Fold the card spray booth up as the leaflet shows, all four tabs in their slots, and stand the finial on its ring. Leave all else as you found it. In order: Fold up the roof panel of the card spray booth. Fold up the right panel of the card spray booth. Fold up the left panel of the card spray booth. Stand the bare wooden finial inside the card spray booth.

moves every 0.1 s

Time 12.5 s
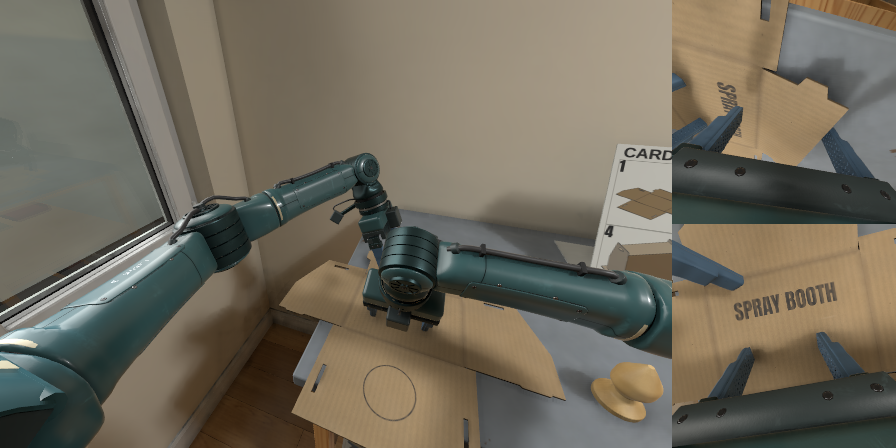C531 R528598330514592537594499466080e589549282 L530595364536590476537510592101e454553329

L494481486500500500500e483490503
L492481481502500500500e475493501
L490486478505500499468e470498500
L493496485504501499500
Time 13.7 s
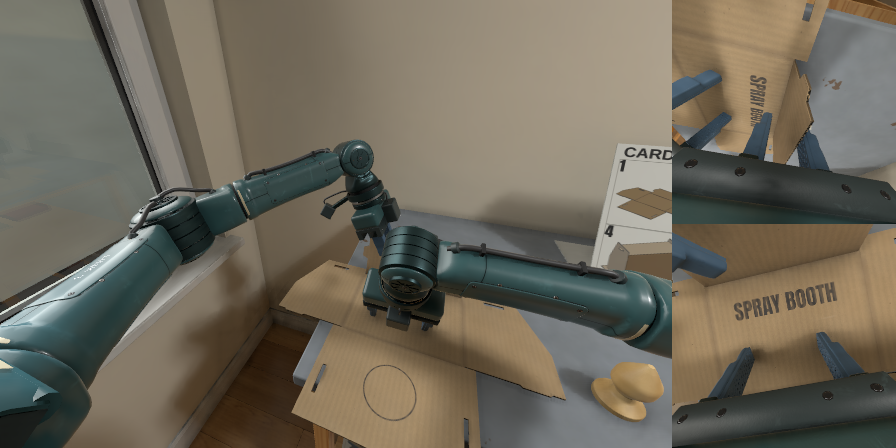C531 R528598330514592537594499466080e589549282 L527586357539591485537499593026e441550330

L500502500
hold
hold
hold
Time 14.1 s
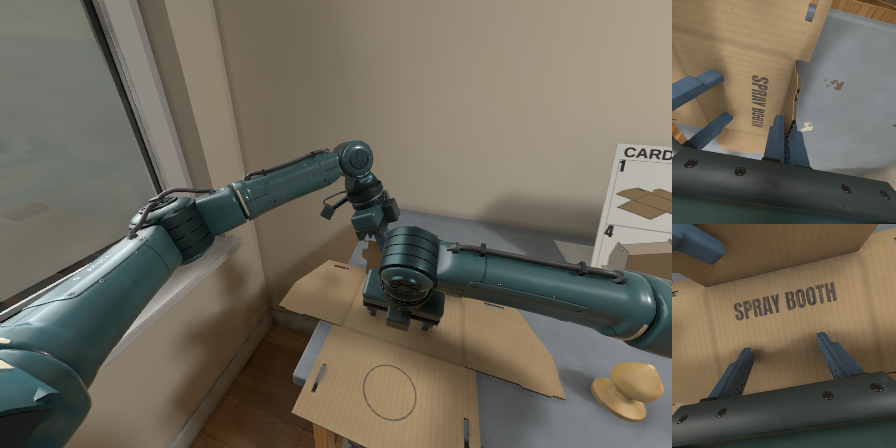C531 R528598330514592538594499466080e589549282 L527586356540590484537501593002e441550330

hold
hold
R505499499e505494498
R512487498498501501478 L501502501501500500500
R526478498497500505500 L502502501
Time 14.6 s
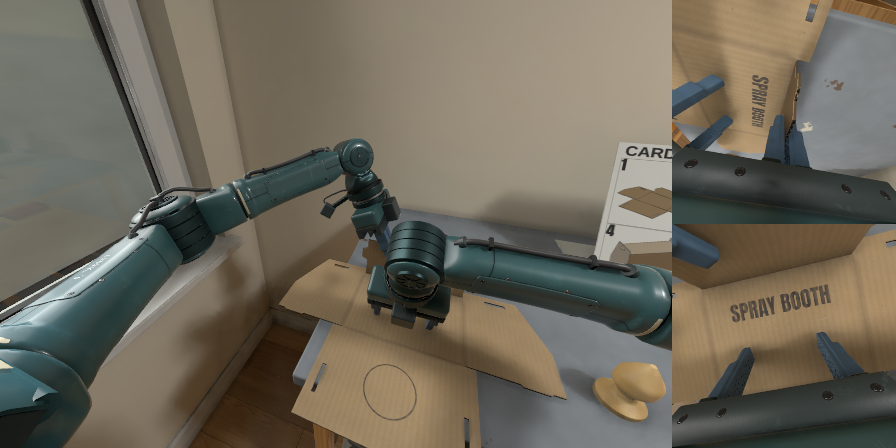C531 R530595329514592536594499466076e591546280 L527586356539590483537501593002e441550329

R540477497495498510500 L503502499
R548483498493497512500 L504502499501499500500
R550488498492497512500 L504501498
R550489499492498513500 L504498498
